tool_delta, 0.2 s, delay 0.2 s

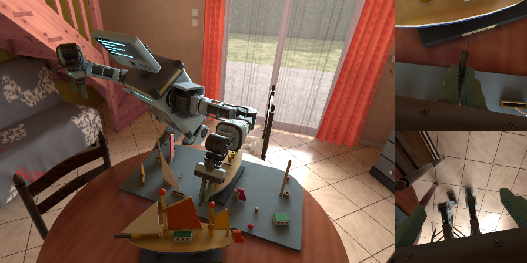R -595 457 1139, 0 100 0, -71 0 71, 110. L 33 670 640, -23 87 -44, -89 0 46, 10. Base. Camera 779, 1 51 86, 100 -1 0

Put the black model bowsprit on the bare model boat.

R500500500 L483500493500499500490 B500500500
